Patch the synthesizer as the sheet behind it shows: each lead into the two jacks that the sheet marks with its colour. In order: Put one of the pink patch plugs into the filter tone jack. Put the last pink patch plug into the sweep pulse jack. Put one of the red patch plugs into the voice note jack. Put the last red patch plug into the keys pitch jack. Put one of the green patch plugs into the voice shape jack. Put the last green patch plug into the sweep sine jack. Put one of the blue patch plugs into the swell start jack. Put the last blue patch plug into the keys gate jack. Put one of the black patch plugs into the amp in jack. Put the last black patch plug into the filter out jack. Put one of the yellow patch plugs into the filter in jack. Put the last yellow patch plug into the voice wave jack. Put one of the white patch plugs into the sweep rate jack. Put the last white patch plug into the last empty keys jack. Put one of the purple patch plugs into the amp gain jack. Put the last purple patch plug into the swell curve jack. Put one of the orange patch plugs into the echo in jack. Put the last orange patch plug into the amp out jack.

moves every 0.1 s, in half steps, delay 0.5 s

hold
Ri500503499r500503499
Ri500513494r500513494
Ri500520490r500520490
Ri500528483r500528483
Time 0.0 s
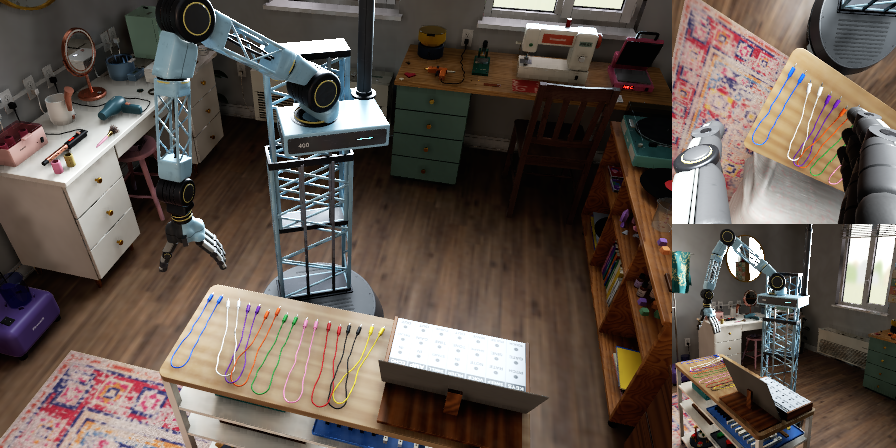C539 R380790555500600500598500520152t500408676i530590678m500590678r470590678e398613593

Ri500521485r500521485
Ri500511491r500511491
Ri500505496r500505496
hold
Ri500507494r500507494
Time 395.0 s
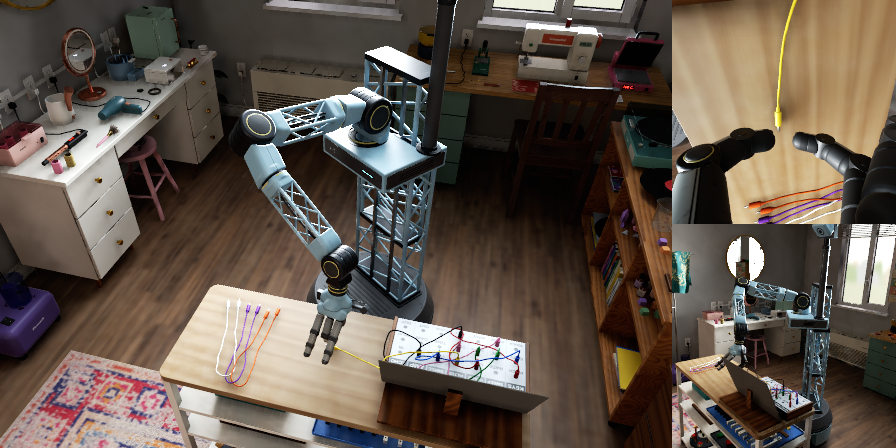C539 R490836519494599488459486410020t500477658i530625657m500520660r470625657e430703599

hold
R500506500
R500516500
R501534502
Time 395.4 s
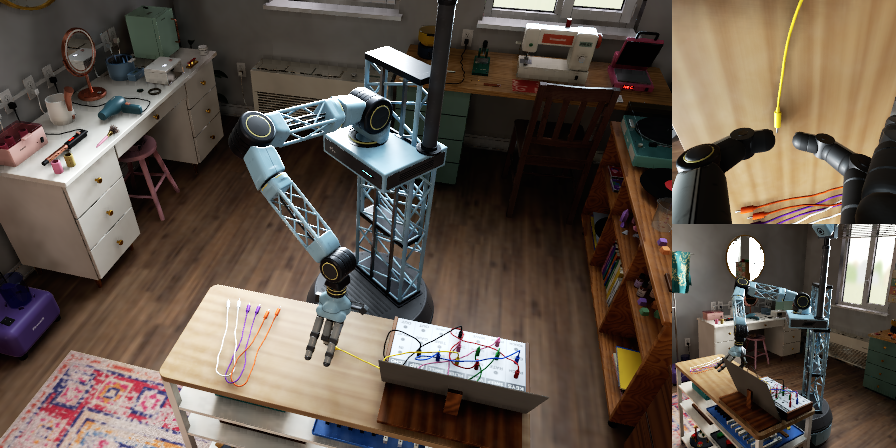C539 R490837519494599487461486409020t500477658i530625657m500520660r470625657e430703599

R503546501
R503548501e501538491
R501542502
R499532503
R501522502
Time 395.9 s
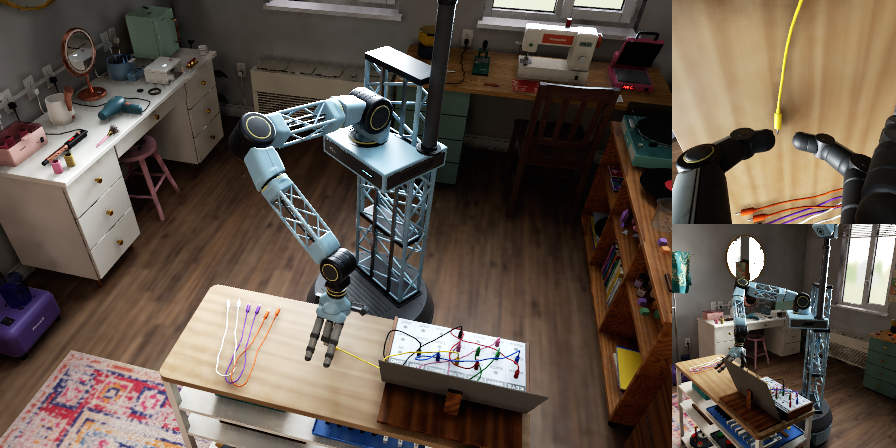C539 R490839519494599487461486409020t500477658i530625657m500520660r470625657e430704599

R500514500
R500508500
hold
Rt500501500m500498500
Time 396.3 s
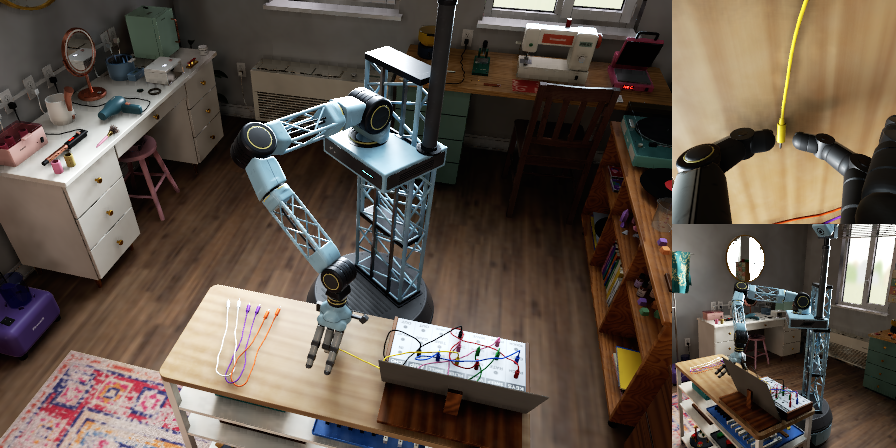C539 R490848520494599487461486409020t500477658i530625657m500520660r470625657e431711596

Rt500504500m500495500
Rm500495500
Rt500504500m500495500
Rt500504500m500495500
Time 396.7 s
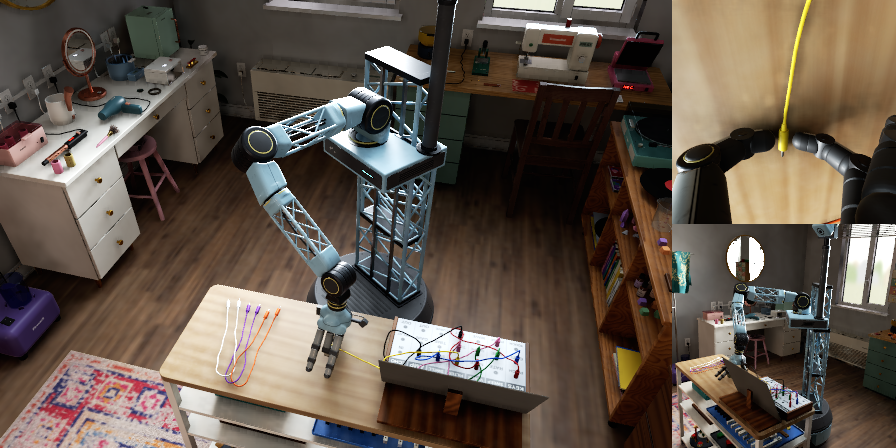C539 R490852520494599487461486409020t500477658i530625657m500520660r470625657e431713596

Rt500504500m500495500
Rt500504500m500495500
Rt500500499m500499499
Rt500502498i500498501m500495497r500499501
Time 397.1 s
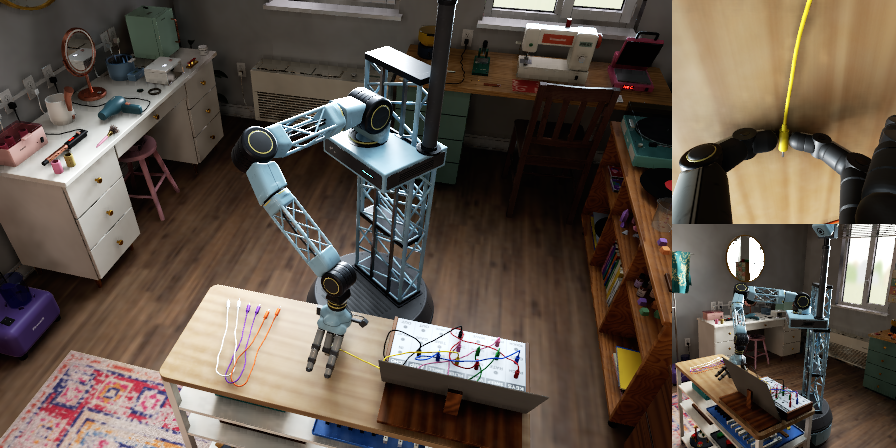C539 R490852520494599487461486409012t500480658i530625657m500516660r470625657e431713596

Ri500496503r500497503
Rt500503498i500496504m500494497r500495504
R500492500i500494505m500495498
R500480500i500493505r500497503
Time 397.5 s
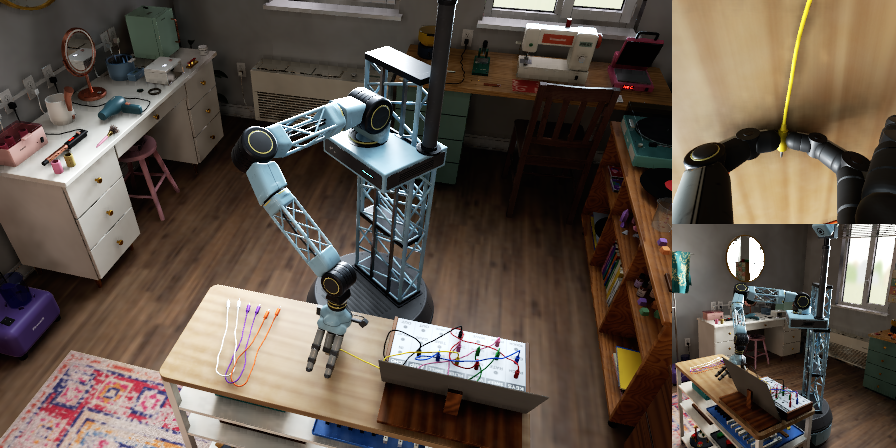C539 R490852520494599487461486409005t500484659i530625657m500512661r470625657e431713596

R498460501i500495504m500494497r500494504
R498446501t500504498i500495504m500493497r500494505
R500454500i500495504m500493496r500494504e495474510
R500472500t500505498m500492496r500494504
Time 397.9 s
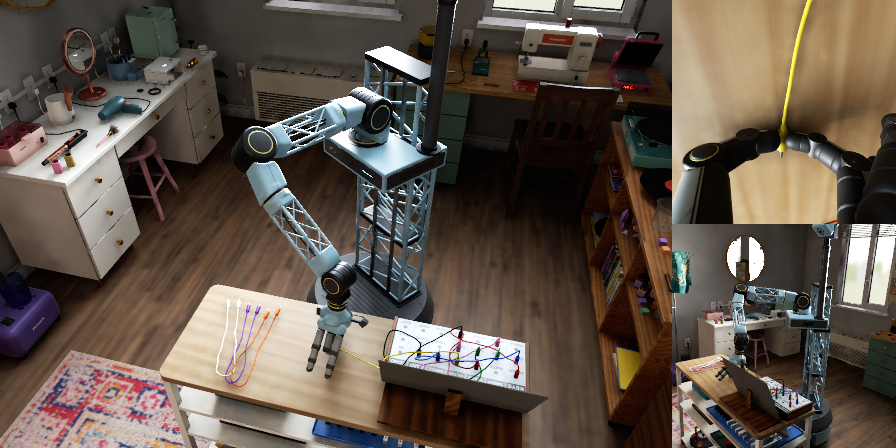C539 R490852520494599487461486409005t500484658i530621660m500512660r470621661e431713596

R500488500
Rt500506497i500497502m500490495r500494504
Rt500507496i500497502m500489494r500494504
Ri500496502m500488494r500494503
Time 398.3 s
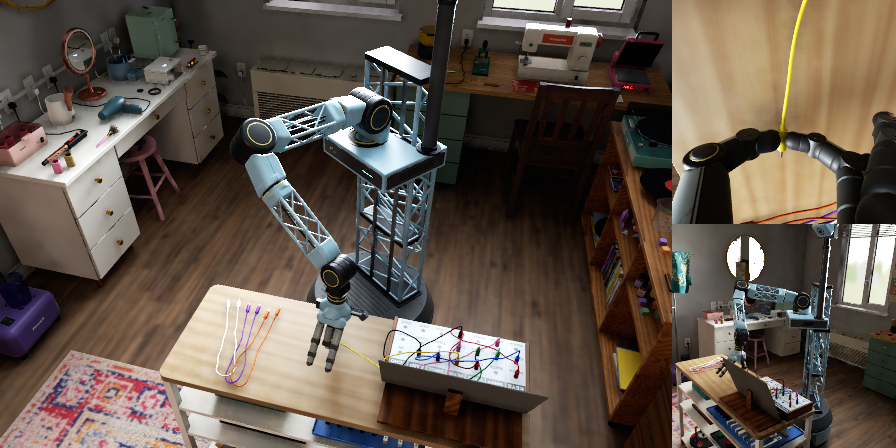C539 R490843520494599487461485409005t500483658i530614666m500511660r470615665e431707597

R500498500t500508496m500488493
R500486500502504499500m500487492r500499500
R500472500502508499500t500509495m500486492r500503499
R504456501502518499500m500485491r500504498
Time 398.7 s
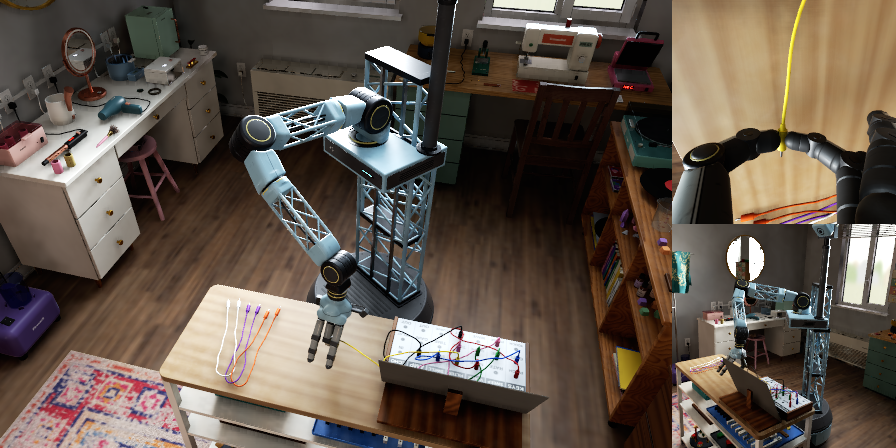C539 R490841520494599487461486409004t500484658i530609669m500511660r470607670e430706598

R511446502502528499500t500510495
R525450504502536499500t500510494m500484490
R537462508503540497500
R545476507503540497500t500511493m500483489r500499500
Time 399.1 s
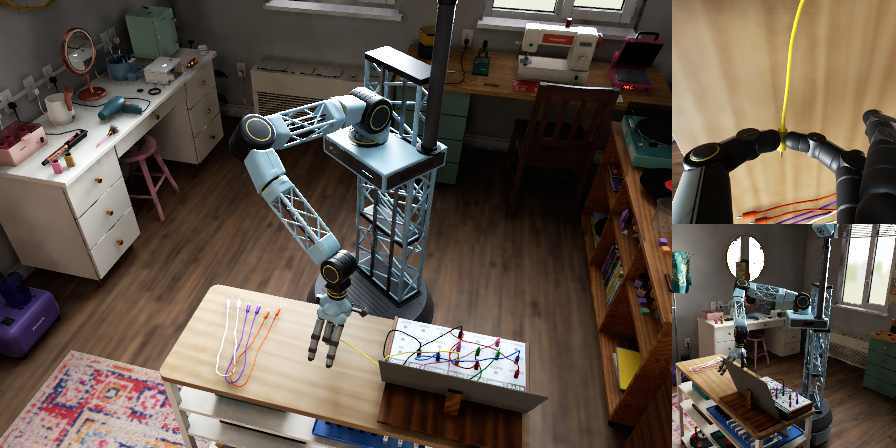C539 R490839520494599488459486410004t500484658i530606671m500511660r470603672e430705598

R548486508501540497500e520498480
R550490508501540497500t500512493i500499501m500481488r500498501
R548490508499540496500
R546490511488540496500t500513492i500497501m500480487r500498502
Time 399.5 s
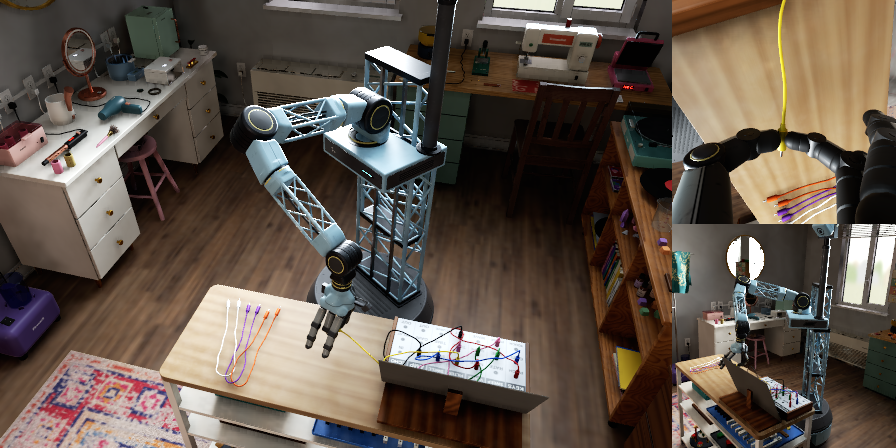C539 R495828521493599491437488423004t500484658i530606670m500511660r470607670e433697598

R547492513476538494500e495502504
R541492515466534495500i500497501m500479486r500497502e472536516
R536494512463532496500t500514491i500498501m500478485e464570517
R536494513461532499500e466588512
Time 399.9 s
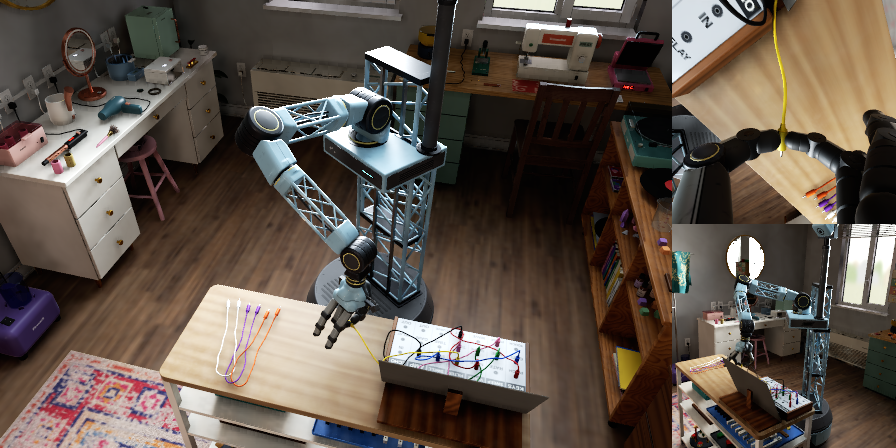C539 R504825522492599493419490442004t500484658i530606671m500511660r470605671e437696594

R540494511457530498500t500515490i500498501m500477484r500497501e487578498
R545494512451528499500e503570486
R547494513448520497500t500516490i500497502m500475483r500497501
R550494514447510495500
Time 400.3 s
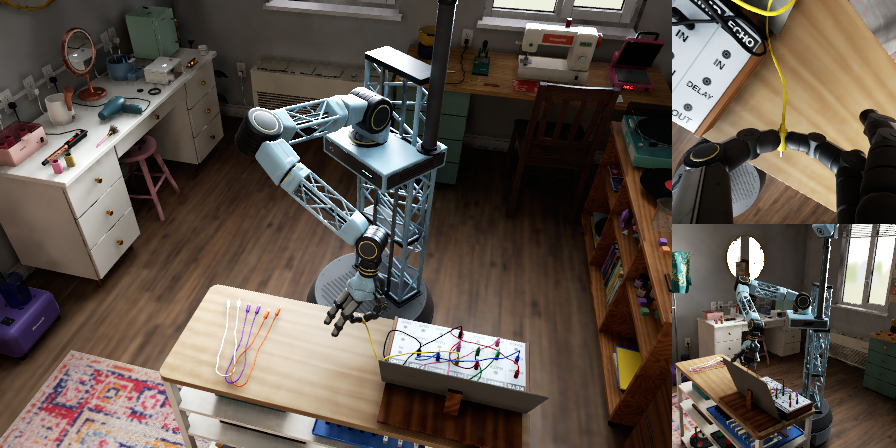C539 R514823525491596474405483472004t500484658i530602672m500511660r470603673e434702595

R548494515449502495500t500517489i500497502m500474482r500498501e521556476
R546496515450500492500
R545496514450496490500i500497501m500473480r500498501
R543498512451492488500
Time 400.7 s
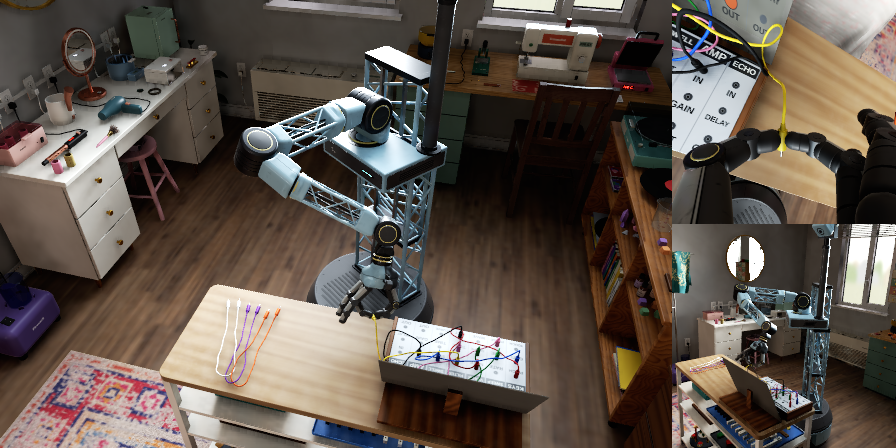C539 R522822526485585450402480496004t500484658i530601673m500511660r470600674e432714594

R543498512451490488500t500518488i500498501r500497501
R543498512453486487500
R540500511453484487500
R533506509454482489500
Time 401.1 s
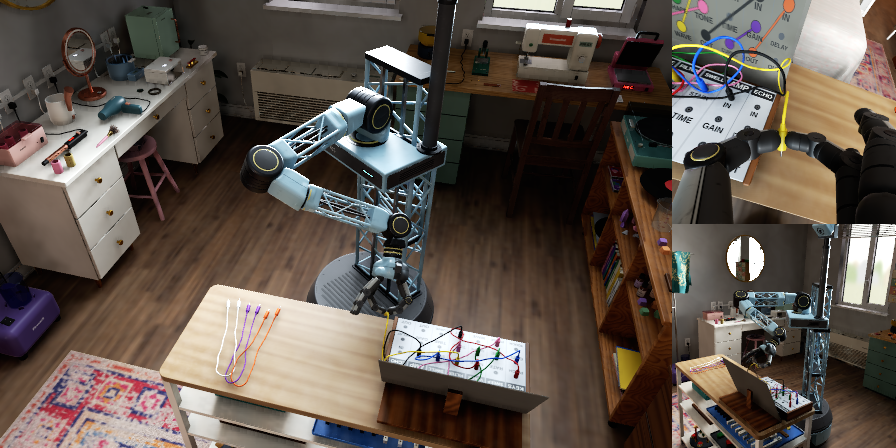C539 R532820528487563423401485504004t500484659i530598675m500511661r470598675e436727590

R529516509454482491500
R519532506462482494500
R510546503473486497500
R503552501485492499500e518540498
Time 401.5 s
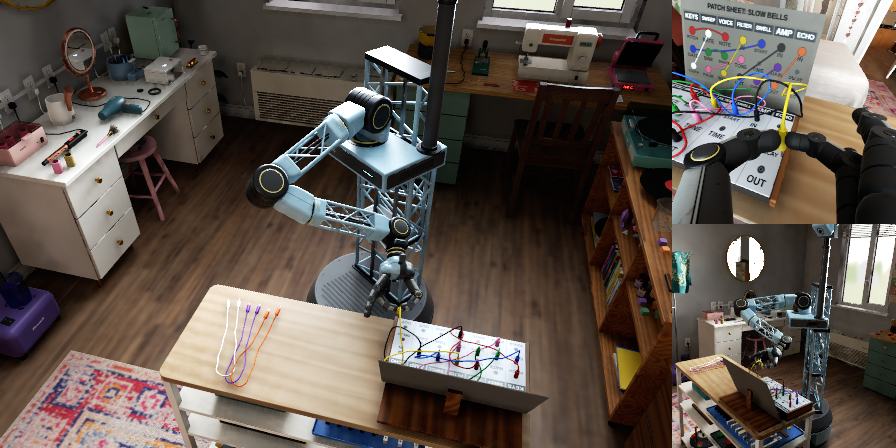C539 R542818530499534406400496499004t500484659i530595676m500511661r470595676e439742589

R498546501e515532499
R498530501e507520502
R498514501e504508501
R500506500e504502499
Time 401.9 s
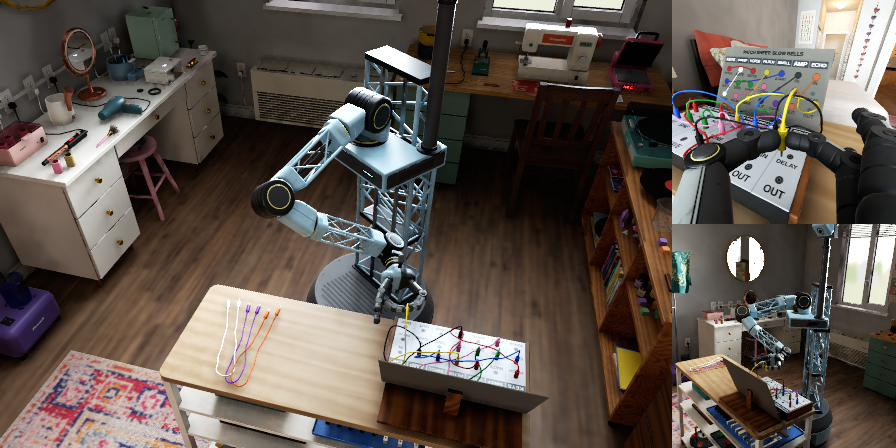C539 R548822531513505401401500487004t500484659i530595676m500511661r470595676e442754589

Re502500499
hold
hold
hold
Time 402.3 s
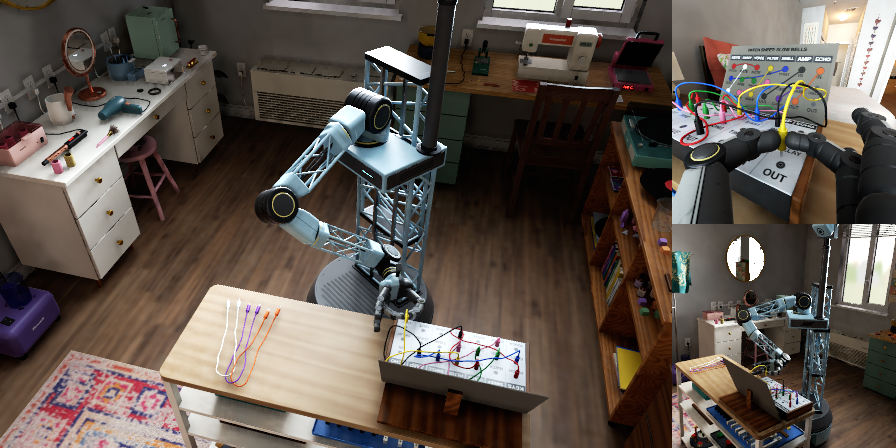C539 R548830532515500401401500485004t500484659i530595676m500511661r470595676e445761589

hold
hold
R501502502
R499506504
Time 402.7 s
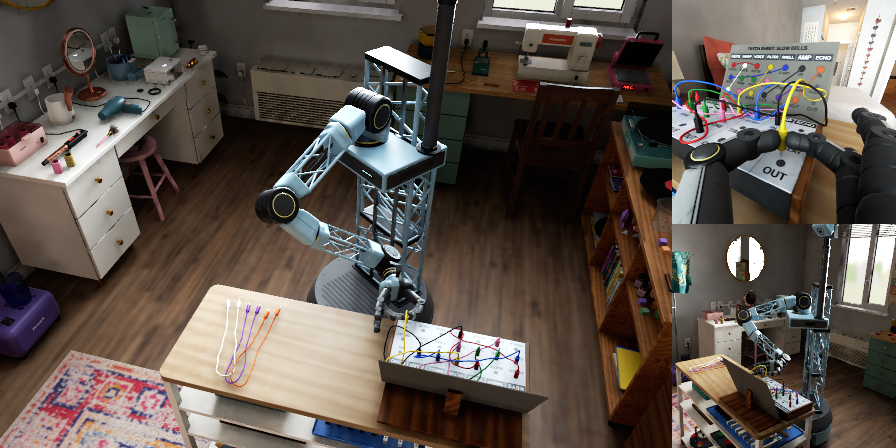C539 R548830531515500401401500485004t500484659i530595676m500511661r470595676e445761589

R500510506
R500510506
R501508502
R501506496
R500506494
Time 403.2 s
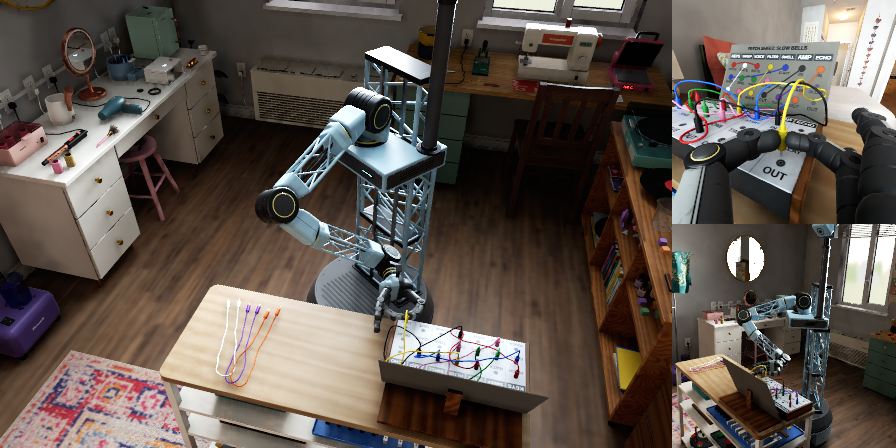C539 R548831532515500401401500485004t500484659i530595676m500511661r470595676e445762589

R500506494
hold
R500502500
hold
